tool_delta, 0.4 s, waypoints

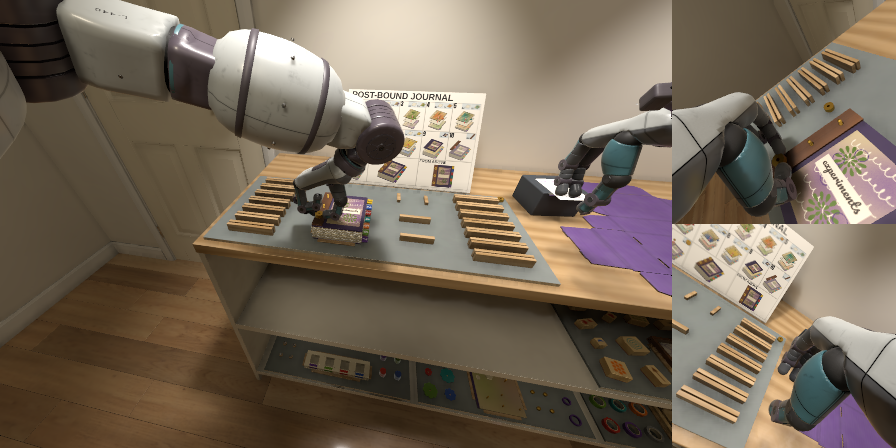R 449 241 400, 0 100 0, 19 0 98, 40, tips 22 28 153, 30 88 154, 6 88 154. L -42 356 490, -3 100 0, 96 3 -27, 5, tips 24 -39 133, 27 -73 136, 9 -56 81. Base. Camera 413, 0 61 79, 100 0 0

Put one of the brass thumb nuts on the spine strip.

R501499499500500500501t500500500i500500500m500500500 L502501499496500609495t501493497i501506497m500500498 B500500500
